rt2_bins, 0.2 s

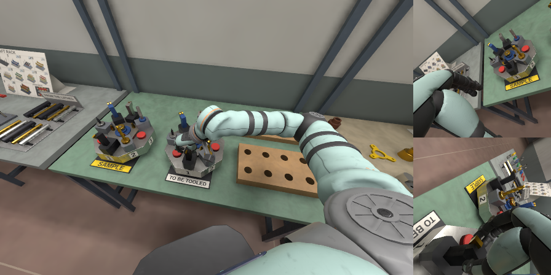R 416 -67 1020, 19 -12 -97, 50 87 -1, 29, tips 12 18 105, 20 60 105, 5 59 105. L 270 330 1275, 0 0 -100, -100 0 0, 81, tips 13 10 103, 18 -89 104, 3 -90 105. Base. Head -19 44. Camera 103 -26 1432, 63 -23 -74, -33 -95 2

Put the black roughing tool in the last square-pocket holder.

0 128 127 139 128 128 128 159 128 127 128 128 129 128 128 129 128 128 128 128 128 128 128 0 128 128 128 128 128 128 128 128 128 128 128 128 128 128
